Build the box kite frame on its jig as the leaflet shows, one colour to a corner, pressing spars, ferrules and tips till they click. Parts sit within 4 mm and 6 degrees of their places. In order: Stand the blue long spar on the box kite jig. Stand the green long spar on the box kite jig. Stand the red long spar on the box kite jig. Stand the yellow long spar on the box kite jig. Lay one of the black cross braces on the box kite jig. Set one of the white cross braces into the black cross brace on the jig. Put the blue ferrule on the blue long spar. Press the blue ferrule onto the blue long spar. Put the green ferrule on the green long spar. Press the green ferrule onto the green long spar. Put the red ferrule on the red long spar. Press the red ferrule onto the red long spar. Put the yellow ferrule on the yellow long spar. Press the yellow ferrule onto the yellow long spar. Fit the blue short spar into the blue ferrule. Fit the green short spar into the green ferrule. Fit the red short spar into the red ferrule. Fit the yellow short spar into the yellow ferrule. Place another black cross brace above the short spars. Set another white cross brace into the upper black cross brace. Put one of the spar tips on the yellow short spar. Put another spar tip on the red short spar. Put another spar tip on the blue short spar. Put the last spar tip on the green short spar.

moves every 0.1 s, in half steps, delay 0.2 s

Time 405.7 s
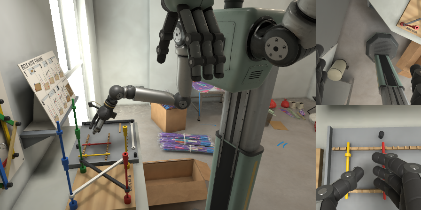C522 R419634487457590492482500598013t500484645i523515647m500515647r477514647e530596500 L512516343501600500453500588126t500576645i523426647m500426647r477426647e588440339

R489552530510502452500
R494536521505500462500
R498524513504500475500
R501516504503498485500
R502508500
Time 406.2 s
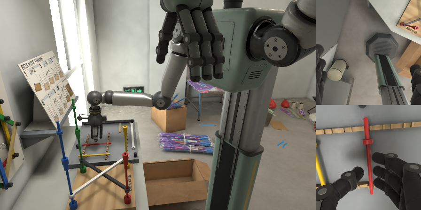C522 R416649494497600499485500599013t500484645i523515647m500515647r477514647e506592495 L511516344501600500453500588126t500576645i523426647m500426647r477426647e588440339

R502504500
hold
hold
hold
R502518500500502500500
R502536500
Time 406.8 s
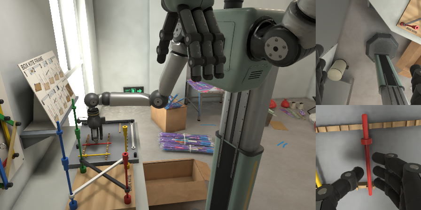C522 R416651494500600500484500599013t500484645i523515647m500515647r477514647e505591496 L512516343501600500453500588126t500576645i523426647m500426647r477426647e588440339

R502532502
R502516502
R502506502
hold
R502498500
